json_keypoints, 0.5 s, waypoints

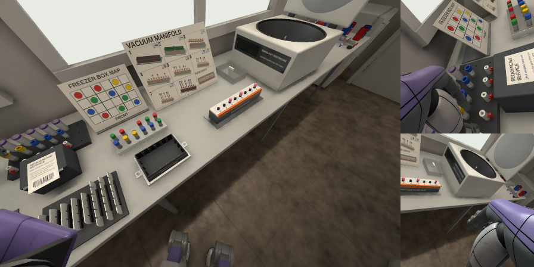R 358 -352 1114, 0 0 -100, 100 0 0, 96, tips 15 -12 123, 21 106 124, 4 106 125, -13 107 122. L 216 679 861, 1 -1 -100, -98 18 -1, 13, tips 15 -27 125, 15 -66 125, 6 -43 74, -10 -40 66. Base. Head 12 54. Camera 174 15 1244, 57 12 -81, 21 -98 0
{"right": {"points": [357.7, -351.7, 1234.2, 299.8, -351.6, 1114.2, 415.8, -351.7, 1114.3], "thumb": [14.9, -12.1, 123.1], "index": [21.1, 105.7, 124.2], "middle": [4.0, 106.3, 125.3], "ring": [-12.5, 106.7, 121.6]}, "left": {"points": [215.2, 680.1, 980.6, 200.0, 682.4, 860.4, 232.1, 676.4, 860.7], "thumb": [15.0, -27.2, 124.6], "index": [15.3, -66.4, 125.4], "middle": [6.2, -43.3, 73.9], "ring": [-9.9, -40.4, 65.8]}, "base": [0.0, 0.0, 0.000], "head": [0.208, 0.948]}

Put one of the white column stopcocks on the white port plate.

{"right": {"points": [358.0, -351.8, 1234.1, 300.0, -351.8, 1114.1, 416.0, -351.9, 1114.1], "thumb": [14.9, -12.0, 123.1], "index": [21.1, 105.6, 124.3], "ring": [-12.6, 106.7, 121.6]}, "left": {"points": [207.0, 693.8, 972.6, 190.7, 697.0, 852.6, 222.8, 690.9, 852.5], "thumb": [15.8, -27.1, 125.1], "index": [15.1, -66.7, 125.3], "middle": [6.2, -43.4, 73.7], "ring": [-9.9, -40.2, 65.4]}, "base": [0.1, -0.1, 0.000], "head": [0.211, 0.947]}
